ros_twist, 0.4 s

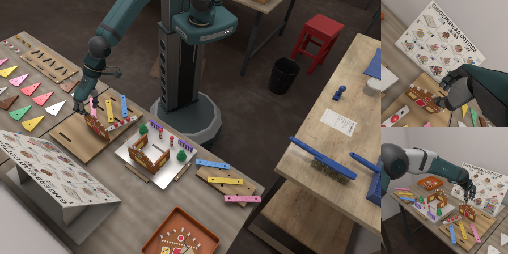R 323 -665 175, -1 -1 -100, 36 -93 0, 26, tips 15 27 124, 24 68 125, 7 67 126. Base. Camera 1053 -728 941, -49 36 -79, 52 85 7

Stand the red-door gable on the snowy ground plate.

twist: {linear: {x: 0.003, y: -0.001, z: -0.066}, angular: {x: 0.01, y: 0.02, z: 0.02}}
gripper: {position: 0.026}
thumb: {thumb_x: 0.000, thumb_y: 0.000, thumb_z: 0.000}
index: {index_x: 0.000, index_y: 0.000, index_z: 0.000}
middle: {middle_x: 0.000, middle_y: 0.000, middle_z: 0.000}
cmd_vel: {linear: {x: 0.000, y: 0.000}, angular: {z: 0.000}}
